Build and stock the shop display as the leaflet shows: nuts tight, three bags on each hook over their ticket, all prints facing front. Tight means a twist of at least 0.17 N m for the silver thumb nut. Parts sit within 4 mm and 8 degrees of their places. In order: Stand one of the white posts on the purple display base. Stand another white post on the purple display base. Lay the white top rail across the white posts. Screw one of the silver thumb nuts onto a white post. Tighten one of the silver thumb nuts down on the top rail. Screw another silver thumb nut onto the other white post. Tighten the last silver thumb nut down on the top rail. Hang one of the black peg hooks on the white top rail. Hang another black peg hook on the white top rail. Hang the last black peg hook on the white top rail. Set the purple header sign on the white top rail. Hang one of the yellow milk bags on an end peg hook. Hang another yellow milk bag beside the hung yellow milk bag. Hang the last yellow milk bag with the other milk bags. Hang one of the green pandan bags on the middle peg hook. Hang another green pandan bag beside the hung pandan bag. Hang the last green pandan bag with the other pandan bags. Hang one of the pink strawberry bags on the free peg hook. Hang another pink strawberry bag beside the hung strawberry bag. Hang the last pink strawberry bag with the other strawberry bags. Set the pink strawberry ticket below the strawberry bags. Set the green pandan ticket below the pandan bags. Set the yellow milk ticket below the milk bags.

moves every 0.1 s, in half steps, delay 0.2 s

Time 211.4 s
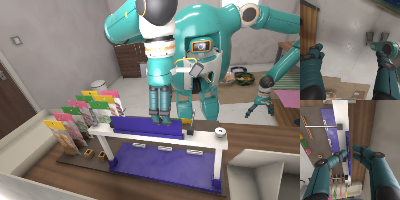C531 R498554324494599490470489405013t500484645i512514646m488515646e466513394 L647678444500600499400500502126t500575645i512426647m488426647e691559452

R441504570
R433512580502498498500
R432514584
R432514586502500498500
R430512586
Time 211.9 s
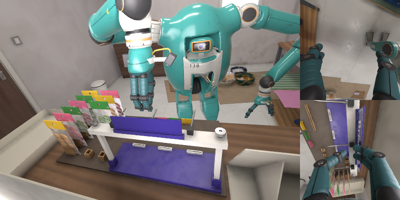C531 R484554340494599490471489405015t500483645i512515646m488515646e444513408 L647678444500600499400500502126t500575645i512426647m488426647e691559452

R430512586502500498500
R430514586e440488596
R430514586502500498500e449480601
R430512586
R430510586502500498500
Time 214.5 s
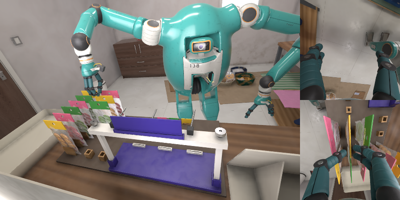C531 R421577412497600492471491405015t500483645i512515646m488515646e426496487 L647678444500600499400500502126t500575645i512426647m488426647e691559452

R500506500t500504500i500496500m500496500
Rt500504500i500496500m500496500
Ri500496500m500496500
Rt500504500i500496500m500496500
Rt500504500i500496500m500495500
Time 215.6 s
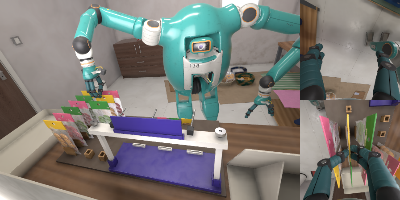C531 R421577412497600492470492405000t500491645i512507646m488507646e426496488 L647678444500600499400500502126t500575645i512426647m488426647e691559452

R508440497500498500500
R515458489
R536480474
R557496460e482516463
R576504449
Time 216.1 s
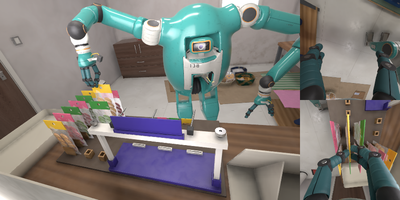C531 R423563411497600492471491405000t500491644i512507646m488507646e426495488 L647678444500600499400500502126t500575645i512426647m488426647e691559452

R584504441
R588504440
R588506440
R590506440
R588504440
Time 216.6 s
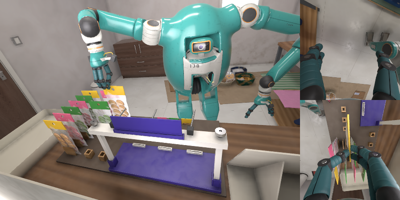C531 R445564396497600492471492405000t500491644i512507646m488507646e421502468 L647678444500600499400500502126t500575645i512426647m488426647e691559452

R588504440
R588504440
R588504440e523526395
R588504442
R588504442
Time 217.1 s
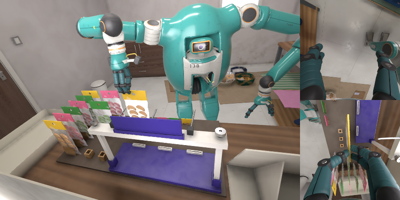C531 R469565380497600492471492405000t500491644i512507646m488507646e423511439 L647678444500600499400500502126t500575645i512426647m488426647e691559452

R588506442
R588504442498502500500
R586504442
R586504442
R584506443
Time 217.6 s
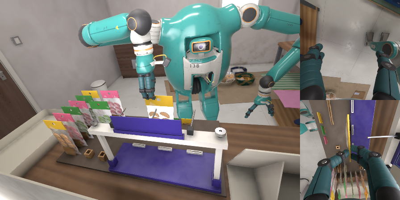C531 R493566365497600492470491405000t500491644i512507646m488507646e438517413 L647678444500600499400500502126t500575645i512426647m488426647e691559452

R573504451e566502444
R559502460
R542500473
R527502482
R513502491
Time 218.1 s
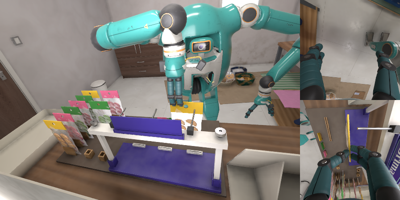C531 R512567352497600492470492405000t500491644i512507646m488507646e455518399 L647678444500600499400500502126t500575645i512426647m488426647e691559452

hold
hold
R501496492500506500500
R501494482500510498500
R498496476
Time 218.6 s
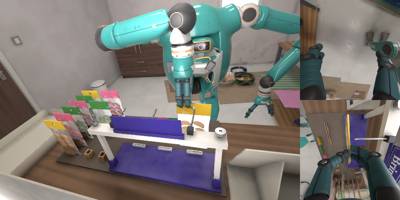C531 R515567350497600492470491405000t500491644i512507646m488507646e457518398 L647678444500600499400500502126t500575645i512426647m488426647e691559452

R494500474500504500500
R492502473
R490502473
R488502471
R488502471
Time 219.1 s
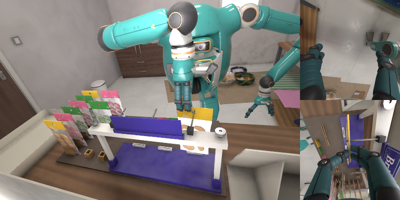C531 R514567344497600493465492407000t500491644i512507646m488507646e460519396 L647678444500600499400500502126t500575645i512426647m488426647e691559452

R491504477
R495504486498500500500
R496504494
hold
hold
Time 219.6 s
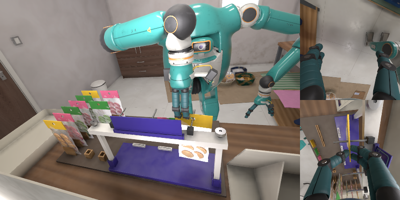C531 R512567338497600492465492407000t500491644i512507646m488507646e461520395 L647678444500600499400500502126t500575645i512426647m488426647e691559452

hold
Rt500504499i500496499m500497499
Rt500501500i500499500m500499500
Rt500499500i500502500m500502500
R500498500t500497500i500503500m500503500
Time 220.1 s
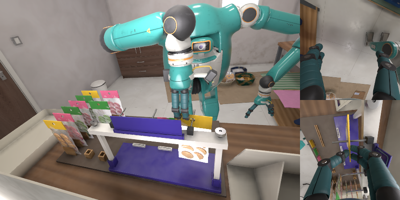C531 R511568338497600492465491407000t500491645i512507646m488507646e461520395 L647678444500600499400500502126t500575645i512426647m488426647e691559452

Rt500496499i500504499m500504499
Rm500503500
Rt500498500i500503500m500503500
Rt500499501m500503501
Rt500499501i500502501
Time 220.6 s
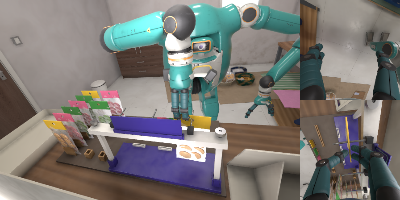C531 R511567338497600492465491407007t500487644i512511646m488511646e461520395 L647678444500600499400500502126t500575645i512426647m488426647e691559452

R502498502
R502492502t500499500m500501500
R502480504
R510476507504496500500
R525484512508492499500
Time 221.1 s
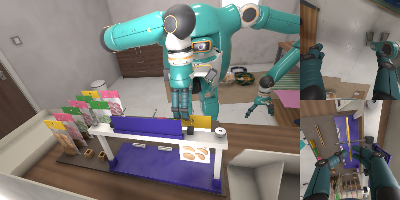C531 R512566338497600492465491407010t500485645i512513646m488513647e461519395 L647678444500600499400500502126t500575645i512426647m488426647e691559452

R537498516510490499500
R541506517510490499500
R529510510508492499500
R510512499
R497510488
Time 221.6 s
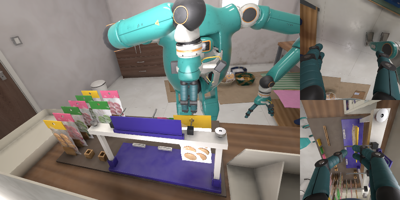C531 R519564342499600499472499404011t500485645i512513647m488514646e467519393 L647678444500600499400500502126t500575645i512426647m488426647e691559452

R493506482
R491502479
R491500479
R491500481
R491500481
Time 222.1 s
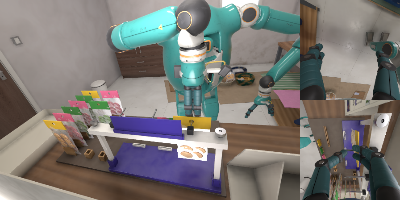C531 R518566338499600500473500404011t500485645i512513647m488513646e469520392 L647678444500600499400500502126t500575645i512426647m488426647e691559452

R495500486
hold
hold
hold
hold
